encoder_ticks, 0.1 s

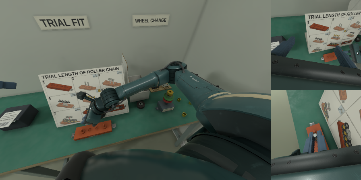R joints 79 29 -97 115 -126 42 32, 417 68 108, 29 65 -70, 92 -39 1, 10. L joints 109 69 -88 110 -80 61 6, 512 244 334, 56 -43 -71, -61 -80 1, 110. Torso joints 395. Base. Head -29 42. Camera 103 -40 510, 65 -35 -67, -48 -88 0
2952,2383,942,3361,610,2524,2409,10,3292,2838,1043,3296,1134,2746,2112,110,395,0,0,2048,1723,2527

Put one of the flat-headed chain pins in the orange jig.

2907,2372,925,3332,558,2500,2411,0,3292,2838,1043,3297,1135,2746,2112,110,395,0,0,2048,1724,2527
